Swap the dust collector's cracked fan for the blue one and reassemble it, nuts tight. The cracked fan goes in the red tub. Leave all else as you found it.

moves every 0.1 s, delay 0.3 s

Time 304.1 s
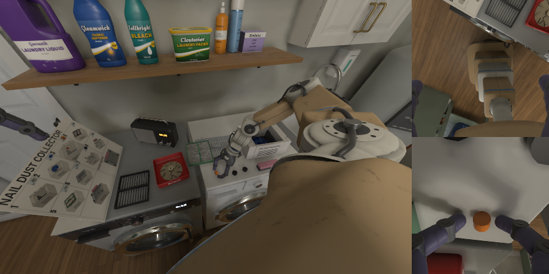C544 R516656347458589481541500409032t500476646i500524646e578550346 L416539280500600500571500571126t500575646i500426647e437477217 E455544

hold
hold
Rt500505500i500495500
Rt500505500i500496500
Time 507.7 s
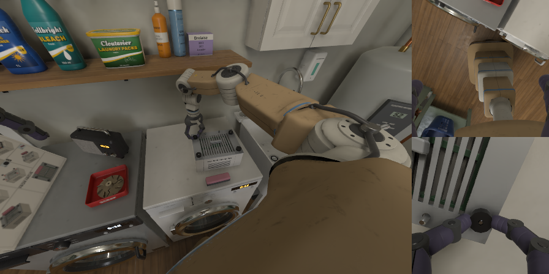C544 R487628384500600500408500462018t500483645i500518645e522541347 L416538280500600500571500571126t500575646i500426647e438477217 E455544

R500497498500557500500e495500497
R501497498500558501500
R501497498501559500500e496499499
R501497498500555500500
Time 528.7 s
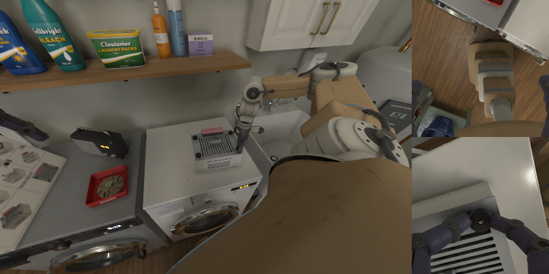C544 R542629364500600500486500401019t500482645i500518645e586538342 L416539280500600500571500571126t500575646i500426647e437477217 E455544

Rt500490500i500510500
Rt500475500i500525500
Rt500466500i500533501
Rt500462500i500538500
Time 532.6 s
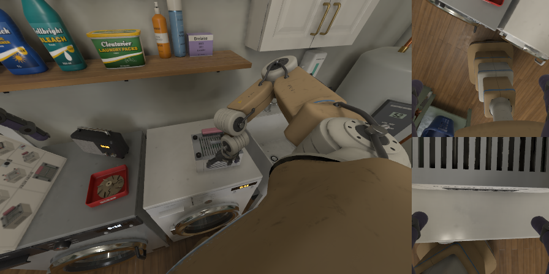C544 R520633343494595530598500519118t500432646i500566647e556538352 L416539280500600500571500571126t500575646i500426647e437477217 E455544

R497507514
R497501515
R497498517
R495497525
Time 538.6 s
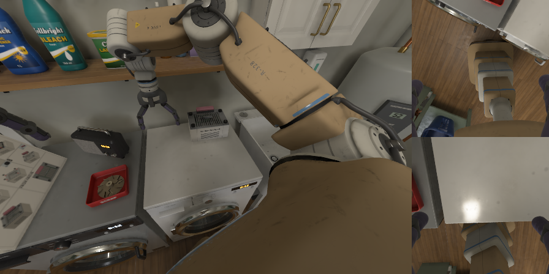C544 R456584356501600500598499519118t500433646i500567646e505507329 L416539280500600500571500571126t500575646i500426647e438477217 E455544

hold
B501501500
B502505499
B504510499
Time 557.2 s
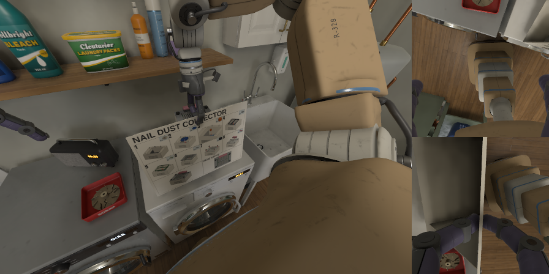C544 R494568341506599489544488411000t500494645i500507646e542490333 L416539280500600500571500571126t500575646i500426647e437477217 E455544

hold
hold
hold
R496497502500499500500
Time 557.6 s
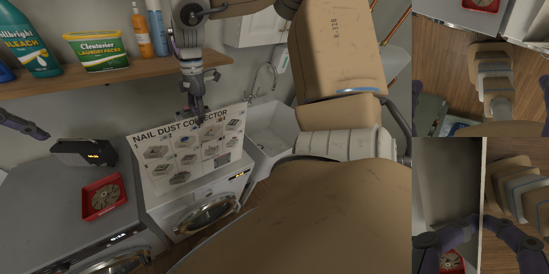C544 R494568341506599489544488411000t500494645i500507646e543490333 L416539280500600500571500571126t500575646i500426647e438477217 E455544

R494498505
R495509503500499501500
R498520499
R501525498
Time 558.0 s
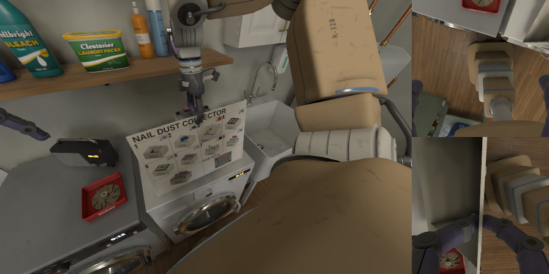C544 R493568343506599489545487412000t500494645i500507646e542490333 L416539280500600500571500571126t500575646i500426647e438477217 E455544

R501525498501500500500
R500523498
R500522497
R500517498
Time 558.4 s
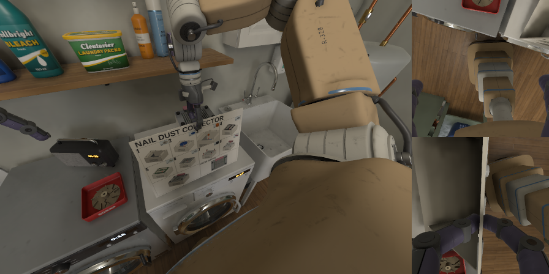C544 R492578343506599489546487412000t500494645i500507646e541494337 L416539280500600500571500571126t500575646i500426647e438477217 E455544

R500512498
R501505498
hold
hold
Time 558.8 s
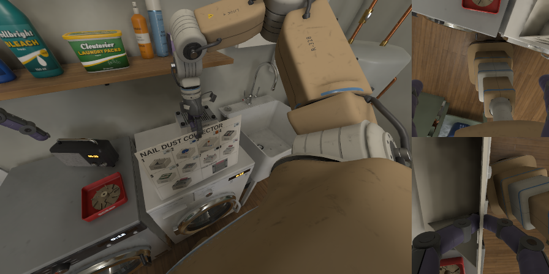C544 R492587343506599489546488412000t500494645i500507646e540499340 L416539280500600500571500571126t500575646i500426647e438477217 E455544

hold
hold
hold
hold
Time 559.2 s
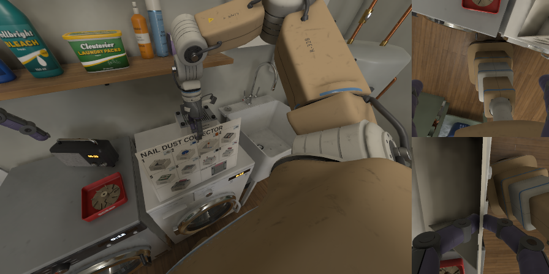C544 R492588343506599489546488412000t500494645i500507646e540500341 L416539280500600500571500571126t500575646i500426647e438477217 E455544

R500498499
hold
hold
R500497498
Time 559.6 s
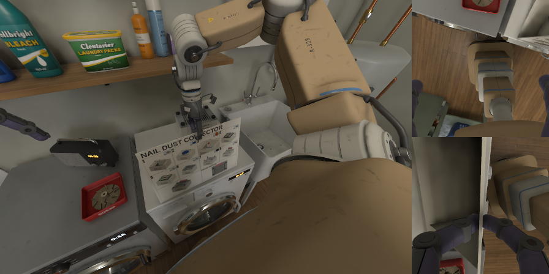C544 R492588343506599489546488412000t500494645i500507646e540500341 L416539280500600500571500571126t500575646i500426647e438477217 E455544

hold
R497498503t500518490i500471483
R493499511t500515492i500476486
R490501517501500501500t500512494i500479489
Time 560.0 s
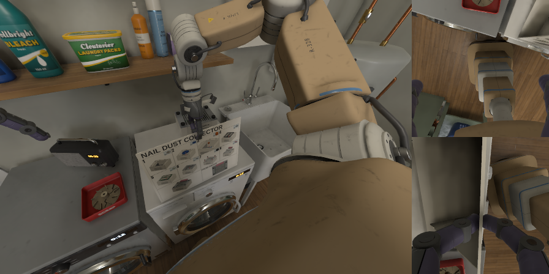C544 R492588343506599489546488412000t500494645i500507646e540500341 L416539280500600500571500571126t500575646i500426647e438477217 E455544

R488504521502500501500t500510495i500482491
R487505523t500509496i500484493e481511502
R487507523502500501500t500508496i500486493
R488509522503500501500i500487494
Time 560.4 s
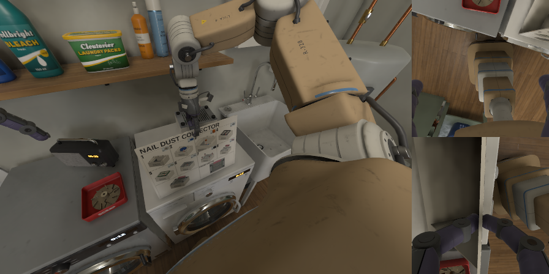C544 R489589350505599490546489412000t500494645i500507646e537501341 L416539280500600500571500571126t500575646i500426647e438477217 E455544

R489511522i500488495
R490511520502500501500t500508497i500489496
R492511516502500501500i500490496e483518502
R495508509i500491496
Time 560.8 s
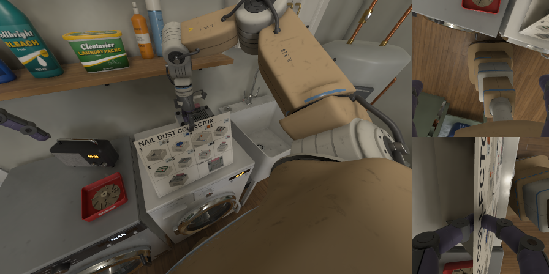C544 R483593360504600492546491412000t500492646i500507646e529505341 L416539280500600500571500571126t500575646i500426647e438477217 E455544

hold
R500499499
Ri500492497
hold
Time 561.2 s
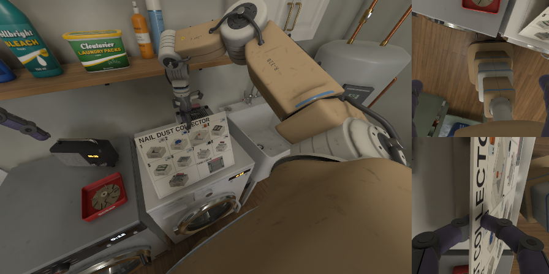C544 R480597367503600493546492412000t500491646i500507646e523511341 L416539280500600500571500571126t500575646i500426647e438477217 E455544

R501499498t500505498i500496498
Rt500499500i500499500
Rt500498500i500502500
R500499497t500496500i500504500
Rt500491499i500511500
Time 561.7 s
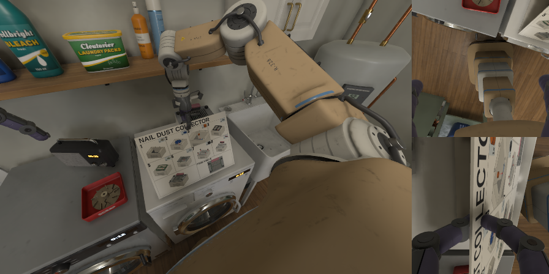C544 R480597367503600494546493412000t500491646i500507646e523511342 L416539280500600500571500571126t500575646i500426647e438477217 E455544

Rt500478498i500522500
Rt500478498i500519500
Rt500488499i500513500
Rt500499500
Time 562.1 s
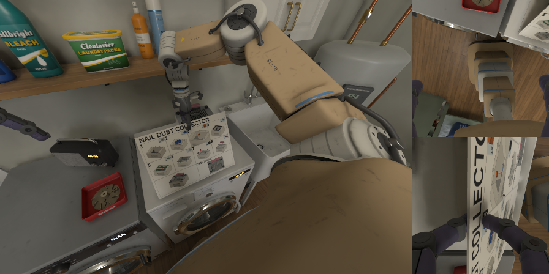C544 R480597367503600494546493412009t500485647i500511646e523511342 L416539280500600500571500571126t500575646i500426647e438477217 E455544

hold
hold
hold
hold
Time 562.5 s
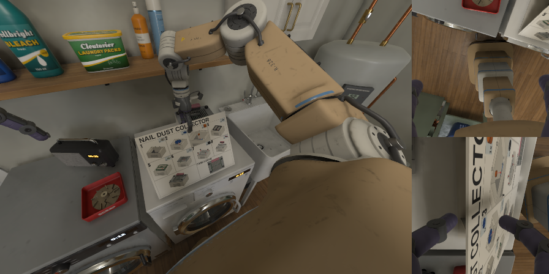C544 R480597367503600494546493412045t500467645i500529646e523511342 L416539280500600500571500571126t500575646i500426647e438477217 E455544

R501498498
R501494498
R501487498
R500482498
R500480498
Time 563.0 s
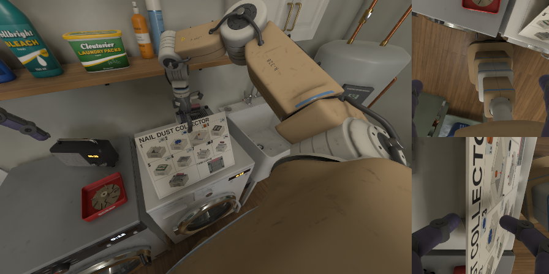C544 R480597367503600494546493412044t500469645i500529646e523511342 L416539280500600500571500571126t500575646i500426647e438477217 E455544

R500480498
R500481498501500500500
R501486498
R501493498
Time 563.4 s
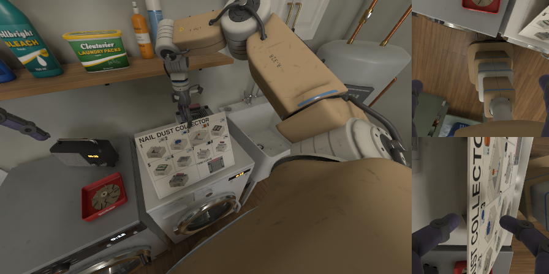C544 R480589367503600494546493412044t500469645i500529646e523508340 L416539280500600500571500571126t500575646i500426647e438477217 E455544

hold
hold
hold
hold
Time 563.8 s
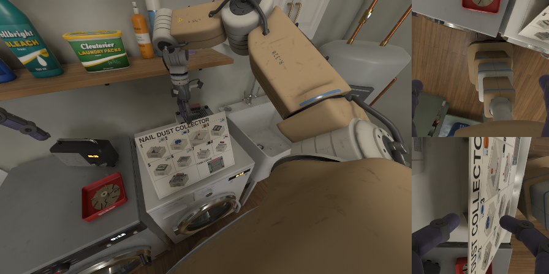C544 R480585368503600495546494412044t500469645i500529646e522505339 L416539280500600500571500571126t500575646i500426647e438477217 E455544

hold
R501499497
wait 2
R506497486t500494500i500507500
R512495474501500501500t500492500i500509500
R518493464502500501500i500508500
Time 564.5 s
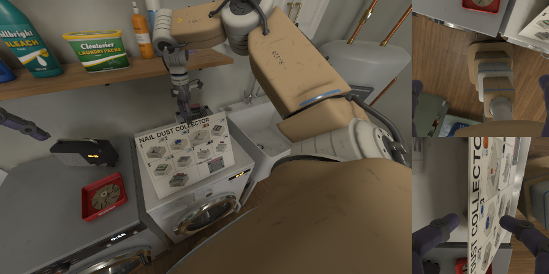C544 R480585367503600495546494411044t500469645i500529646e522505339 L416539280500600500571500571126t500575646i500426647e438477217 E455544

R521492458502500501500
R521493455502500501500e530491501
R520495455502500501500e525487495
R516497463e517490495
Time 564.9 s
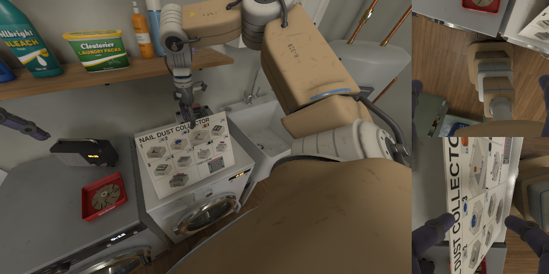C544 R484584358502600496546496411057t500462645i500536646e533502341 L416539280500600500571500571126t500575646i500426647e438477217 E455544

R512500473
R507500485
R502499495500500500500
hold
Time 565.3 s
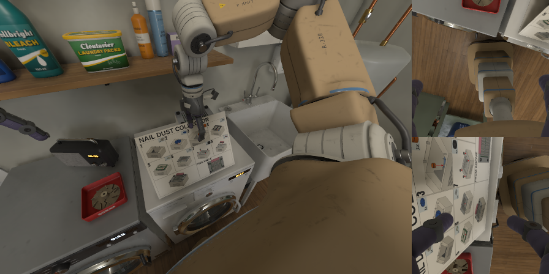C544 R492582342500600501546501411060t500461645i500538646e545498340 L416539280500600500571500571126t500575646i500426647e438477217 E455544

hold
hold
hold
R501499498
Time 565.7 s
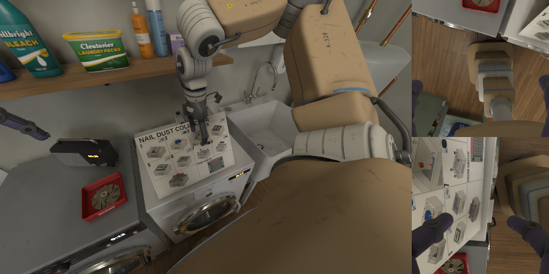C544 R494583338500600500546501411060t500461645i500538646e546498340 L416539280500600500571500571126t500575646i500426647e438477217 E455544

hold
hold
hold
hold
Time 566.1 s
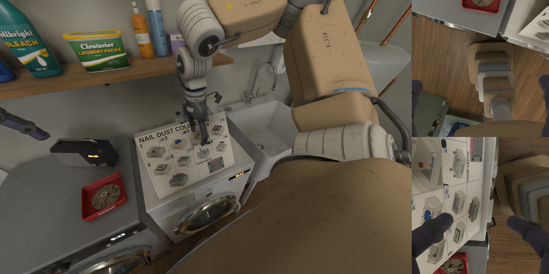C544 R494583338500600500546500411060t500461645i500538646e546498340 L416539280500600500571500571126t500575646i500426647e438477217 E455544

hold
hold
hold
hold
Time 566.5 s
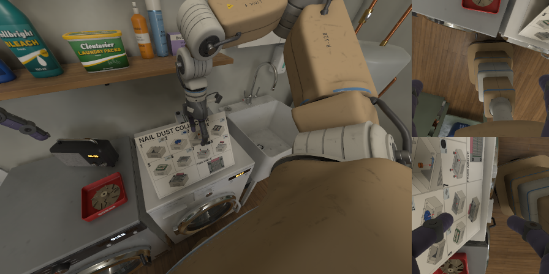C544 R494583338500600500546500411060t500461645i500538646e547498340 L416539280500600500571500571126t500575646i500426647e438477217 E455544

done
